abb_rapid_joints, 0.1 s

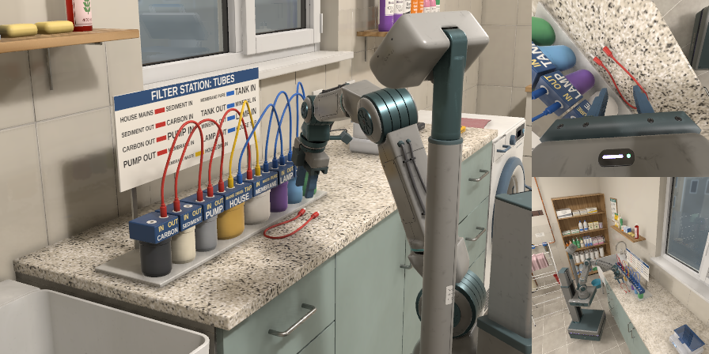R joints -35 19 -43 91 17 57 -98, 613 10 1012, 33 0 -94, -94 6 -33, 45. Torso joints 369. Base. Camera -928 884 1523, 86 -43 -26, -45 -89 -2
MoveAbsJ [-35.0,18.5,-43.5,90.5,16.8,57.3,-98.3], vmax, fine, tool0;
g_MoveTo 45.5;
Set_torso [368.6];
Set_base [0.0,0.0,0.0];

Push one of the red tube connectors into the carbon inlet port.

MoveAbsJ [-34.1,23.1,-43.3,87.4,8.9,57.3,-105.9], vmax, fine, tool0;
